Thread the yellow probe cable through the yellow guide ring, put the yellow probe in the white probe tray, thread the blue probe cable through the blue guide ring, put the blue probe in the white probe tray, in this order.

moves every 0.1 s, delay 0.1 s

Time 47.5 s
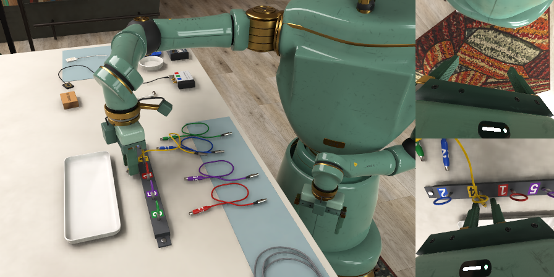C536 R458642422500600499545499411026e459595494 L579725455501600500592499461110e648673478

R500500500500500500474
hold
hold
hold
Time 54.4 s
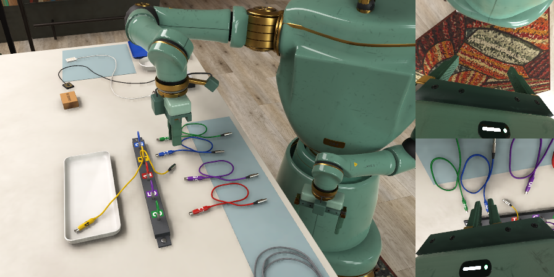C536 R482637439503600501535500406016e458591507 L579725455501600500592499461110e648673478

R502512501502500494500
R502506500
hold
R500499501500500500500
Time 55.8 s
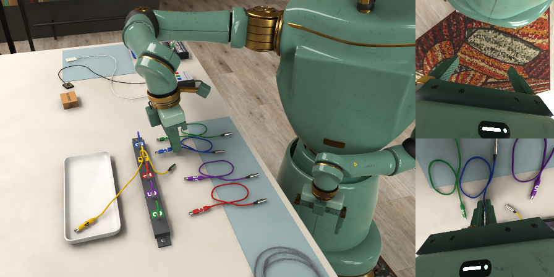C536 R482640440512599504535500406005e458592507 L579725455501600500592499461110e648673477

R485483510498505505500
R487497508499505505500
R493503505
R498501502
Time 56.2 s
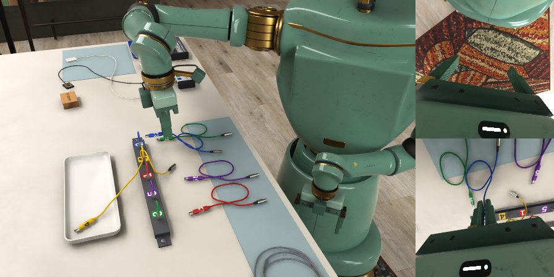C536 R476634443506600501528499404005e458591512 L579725455501600500592499461110e648673478

hold
hold
R500500500
R495500499500501500500
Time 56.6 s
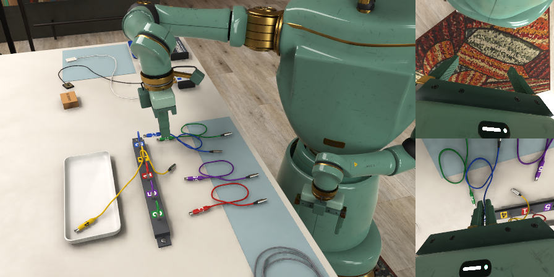C536 R475634443505600501528500404005e458591513 L579725455501600500592499461110e648673478

R489500497500502500500
R485500495
R483499495
R482498495
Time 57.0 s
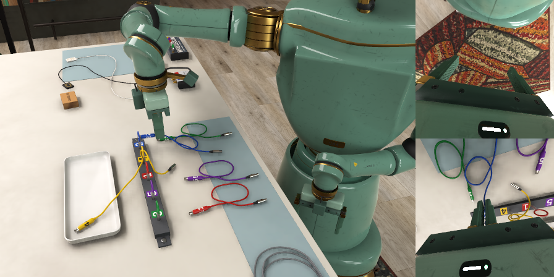C536 R471634442505600501526500404005e458591512 L579725455501600500592499461110e648673477

R483498495
R487500496
R492502498
R496502499
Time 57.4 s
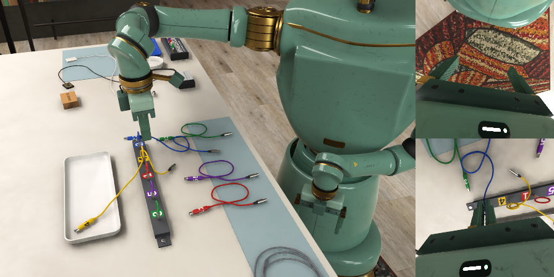C536 R464634440505600501526500404005e458591511 L579725455501600500592499461110e648673478

hold
hold
hold
R500500500
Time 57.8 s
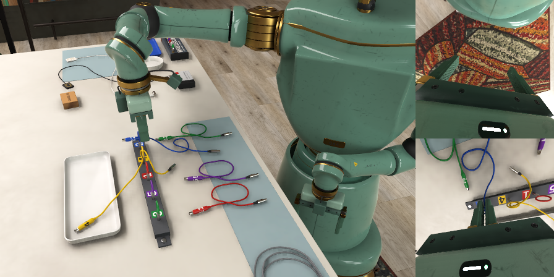C536 R464635440505600501526500404005e458591511 L579724455501600500592499461110e648673478

hold
hold
hold
hold
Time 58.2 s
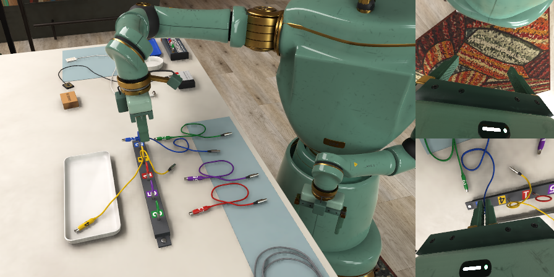C536 R464635440505600501526500404005e458591511 L579725455501600500592499461110e648673477

hold
hold
hold
R500500500500500500535
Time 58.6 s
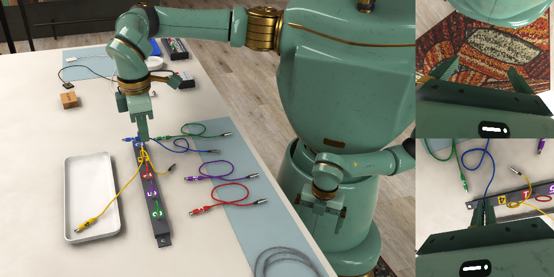C536 R464635440505600501526500404005e458591511 L579725455501600500592499461110e648673477

hold
hold
hold
hold
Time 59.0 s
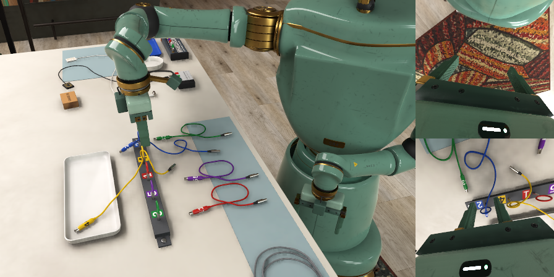C536 R464635440505600501526500404040e458591510 L579725455501600500592499461110e648673477

hold
R496499500500500501500
R490500499499499502496
R485504498499500502500
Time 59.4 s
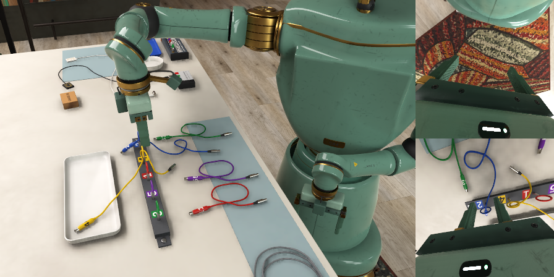C536 R463635440505600501526500404040e458591510 L579725455501600500592499461110e648673478

R482508497499503503493
R483512498499506503500
R486514499500507502497
R490512500500506501500
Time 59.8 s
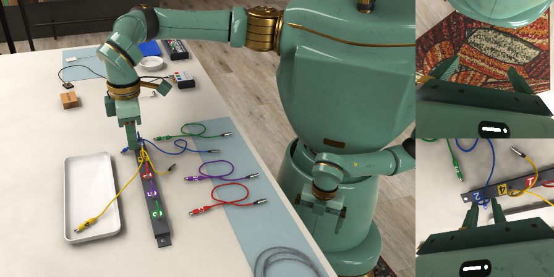C536 R456638438501600500523499403029e457593510 L579725455501600500592499461110e648673478

R494508499500504501500
R497504500
hold
hold
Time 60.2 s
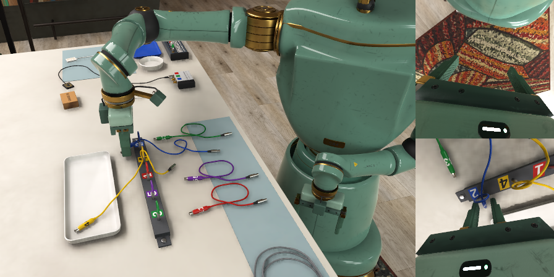C536 R453642438500600500517500401026e457594510 L579725455501600500592499461110e648673478

R500499501499500500474
hold
hold
R501499500
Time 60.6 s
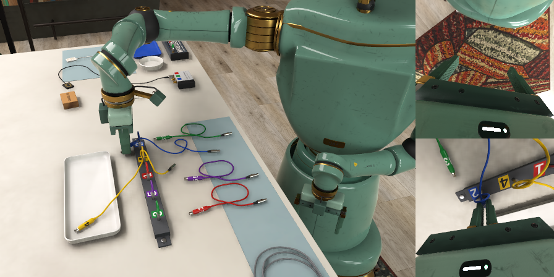C536 R453642438500600499517499401007e457594511 L579725455501600500592499461110e648673477

hold
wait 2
R497494499500500501500
R492488497500500503500
R486483493499497506500
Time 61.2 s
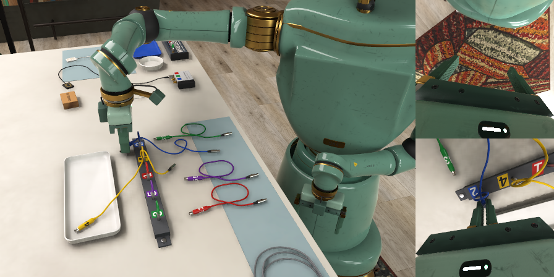C536 R452641438499600499517499401007e457594510 L579725455501600500592499461110e648673478

R481482490498494510500
R479486487497492513500
R479491485496490515500
R479495484496489515500
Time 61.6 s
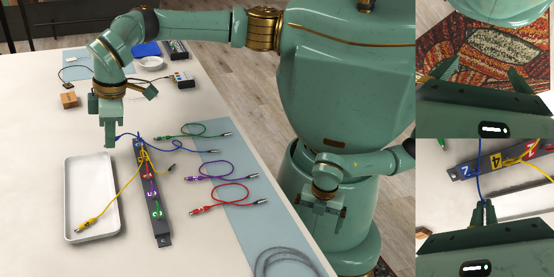C536 R444634433484599495526500403007e458592507 L579725455501600500592499461110e648673477

R478496484495490515500
R476499483494493516500
R474503482493496517500
R478510484493498515500
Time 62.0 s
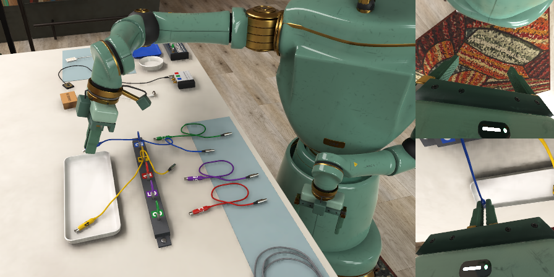C536 R434634426464592486537500407007e458594505 L579725455501600500592499461110e648673477

R484515487494499512500
R493516494496499508500
R501514499499499503510
R503509502500500501500
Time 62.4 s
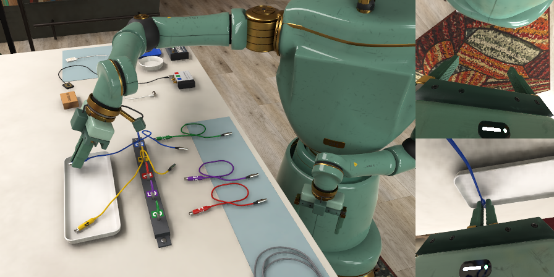C536 R428640422451585479539500408007e458597505 L579725455501600500592499461110e648673478

hold
hold
hold
hold
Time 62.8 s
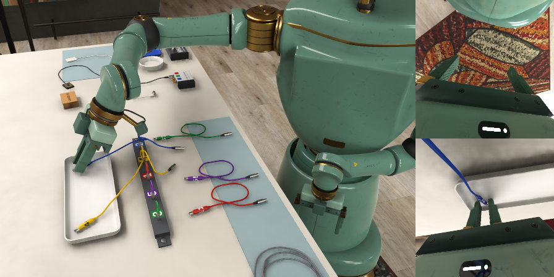C536 R429641422451585480538500408017e458598505 L579725455501600500592499461110e648673478

hold
hold
hold
hold
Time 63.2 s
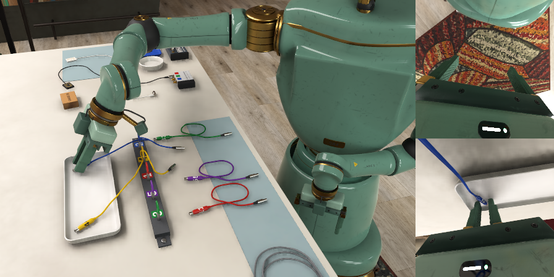C536 R429641422451585480538500408017e458598505 L579725455501600500592499461110e648673477

hold
hold
hold
hold
